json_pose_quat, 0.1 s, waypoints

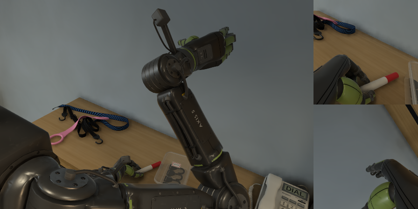R 514 -232 1353, 88 46 -13, 48 -83 30, 96, tips 15 -12 123, 21 106 124, 4 106 125, -13 107 122, -28 104 102. L 475 -69 798, 62 -45 -64, -62 -79 -4, 7, tips 17 -29 124, 16 -58 126, 7 -45 63, -10 -43 56, -22 -41 51. Camera -91 -451 1535, 74 42 -53, 53 -85 6
{"right": {"position": [0.514, -0.232, 1.353], "rotation": [0.057, -0.693, -0.290, -0.658], "gripper": 0.096, "thumb": [0.015, -0.012, 0.123], "index": [0.021, 0.106, 0.124], "middle": [0.004, 0.106, 0.125], "ring": [-0.013, 0.107, 0.122], "little": [-0.028, 0.104, 0.102]}, "left": {"position": [0.475, -0.069, 0.798], "rotation": [0.121, 0.854, -0.303, 0.406], "gripper": 0.007, "thumb": [0.017, -0.029, 0.124], "index": [0.016, -0.058, 0.126], "middle": [0.007, -0.045, 0.063], "ring": [-0.010, -0.043, 0.056], "little": [-0.022, -0.041, 0.051]}}

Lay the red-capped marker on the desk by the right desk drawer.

{"right": {"position": [0.514, -0.232, 1.337], "rotation": [0.056, -0.693, -0.290, -0.658]}, "left": {"position": [0.475, -0.070, 0.798], "gripper": 0.004, "thumb": [0.017, -0.030, 0.124], "middle": [0.006, -0.045, 0.064], "ring": [-0.010, -0.042, 0.056]}}
